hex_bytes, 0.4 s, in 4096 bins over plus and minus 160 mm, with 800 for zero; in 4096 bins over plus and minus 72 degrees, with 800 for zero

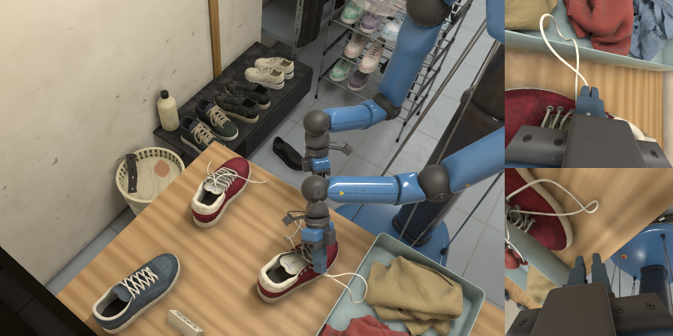R 224 1118 731, 12 88 -45, -12 47 88, 13. L 206 1125 483, 10 74 -67, -65 -45 -61, 2. Base. Camera 2039, 1 81 59, 100 -2 0

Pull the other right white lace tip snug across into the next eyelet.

800800800800800800DCA79A7FE80D80378F808FFF800800800
